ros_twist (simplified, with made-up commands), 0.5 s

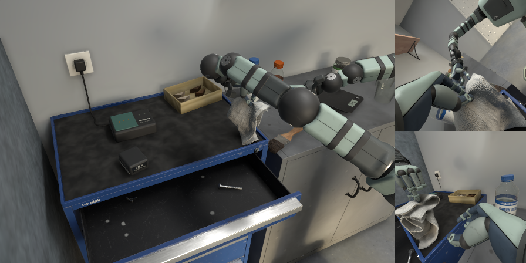R 560 152 214, -13 86 -50, 99 17 4, 17, tips 13 19 104, 13 61 105, 5 37 62, -8 34 55. L 559 271 272, -3 -27 -96, 9 96 -27, 0, tips 22 -29 104, 14 -41 105, 6 -37 53, -9 -36 47. Camera -87 864 806, 68 -41 -61, -51 -86 0

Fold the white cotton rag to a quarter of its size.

right_twist: {linear: {x: 0.008, y: 0.102, z: -0.040}, angular: {x: 0.15, y: 0.09, z: -0.05}}
right_gripper: {position: 0.020}
right_thumb: {thumb_x: 0.000, thumb_y: 0.000, thumb_z: 0.000}
right_index: {index_x: 0.000, index_y: 0.000, index_z: 0.000}
right_middle: {middle_x: 0.000, middle_y: 0.000, middle_z: 0.000}
right_ring: {ring_x: 0.000, ring_y: 0.000, ring_z: 0.000}
left_twist: {linear: {x: 0.000, y: 0.000, z: 0.000}, angular: {x: 0.00, y: 0.00, z: 0.00}}
left_gripper: {position: 0.000}
left_thumb: {thumb_x: 0.000, thumb_y: 0.000, thumb_z: 0.000}
left_index: {index_x: 0.000, index_y: 0.000, index_z: 0.000}
left_middle: {middle_x: 0.000, middle_y: 0.000, middle_z: 0.000}
left_ring: {ring_x: 0.000, ring_y: 0.000, ring_z: 0.000}
